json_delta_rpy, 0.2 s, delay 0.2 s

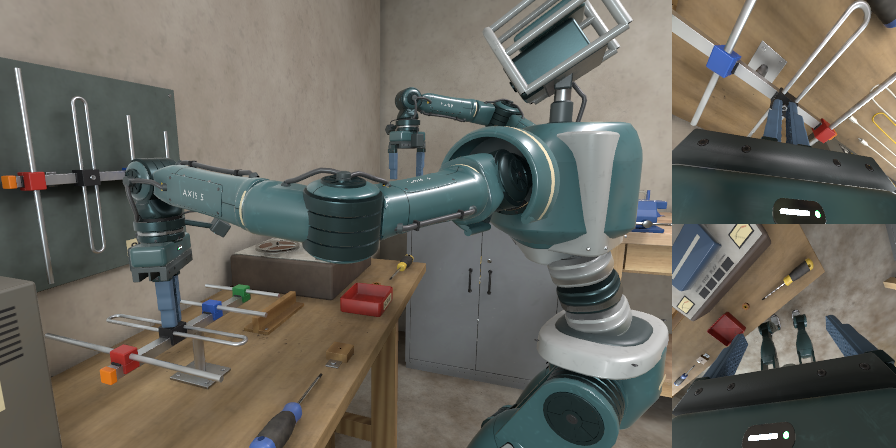R 457 -85 305, 0 0 -100, 0 -100 0, 110. L 334 646 127, -3 -1 -100, -78 62 2, 8. Base. Camera -249 823 366, 74 -65 -18, -67 -75 -2

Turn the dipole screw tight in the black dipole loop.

{"left": {"rotation": {"roll": 0.0, "pitch": 0.0, "yaw": -1.2}, "grip": 0.00}}
